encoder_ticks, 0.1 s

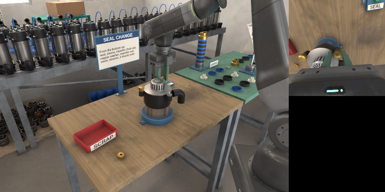R joints 34 35 80 0 66 10, 447 -343 160, 0 0 -100, -70 -71 0, 33. Torso joints 376. Camera 400 492 534, 13 -86 -49, -99 -15 -1
2438,2444,2953,2047,2797,2164,33,376

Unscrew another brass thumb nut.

2439,2444,2953,2049,2797,2497,33,376
